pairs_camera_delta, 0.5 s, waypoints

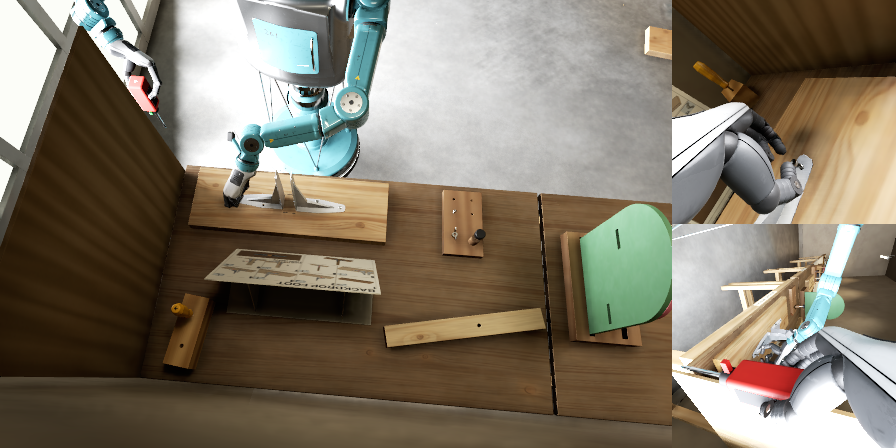R -533 -364 1220, -5 89 45, 100 8 -4, 36, tips 16 19 124, 21 70 125, 4 71 125. L -292 -79 1336, -1 37 93, 50 -81 32, 5, tips 17 -33 106, 18 -62 108, 7 -43 73. Base. Camera 1294, 1 -33 -94

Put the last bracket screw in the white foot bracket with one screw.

R: position x=+0 y=-1 z=-1 grip=-15 thumb thumb_x=+1 thumb_y=+33 thumb_z=-10 index index_x=+0 index_y=-22 index_z=-7 middle middle_x=+0 middle_y=-11 middle_z=-4 | L: position x=+58 y=-56 z=+5 rotation rx=+5.9 ry=+5.5 rz=-2.6 grip=-1 thumb thumb_x=+0 thumb_y=+1 thumb_z=+0 index index_x=+0 index_y=+0 index_z=+0 middle middle_x=+0 middle_y=+0 middle_z=+0
